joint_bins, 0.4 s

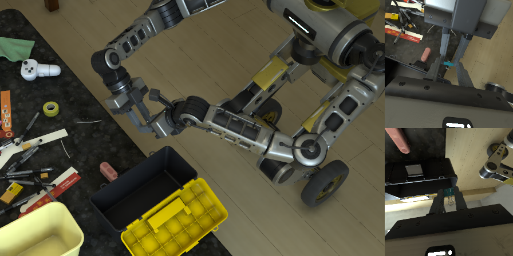R joints 61 26 -48 61 93 -92 102, 532 -111 185, -17 62 -76, -97 -26 0, 24. L joints 68 13 -69 77 78 -61 -19, 527 -91 205, 17 -62 -77, -97 -26 0, 38. Torso joints 105. Camera 1110 669 1435, -43 -44 -79, -78 62 8

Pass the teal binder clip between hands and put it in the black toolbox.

128 128 128 128 128 128 128 1 128 128 128 128 128 128 127 1 128
